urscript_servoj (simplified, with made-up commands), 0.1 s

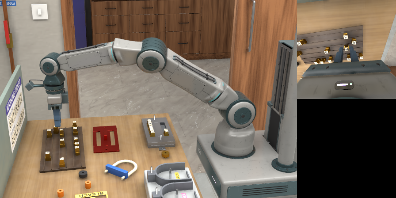R joints -2 50 -22 56 17 77 -16, 711 -94 69, 0 0 -100, -1 -100 0, 21. Torso joints 429. Base. Camera 578 1313 737, -13 -91 -39, -99 14 0
servoj([-0.0332, 0.8735, -0.3847, 0.9726, 0.2973, 1.3450, -0.2850])
rq_move(206)
set_torso([0.429])
set_base([0.000, 0.000, 0.0000])

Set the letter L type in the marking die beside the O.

servoj([-0.0349, 0.8684, -0.3798, 1.0085, 0.2944, 1.3145, -0.3070])
set_base([0.000, 0.000, 0.0001])
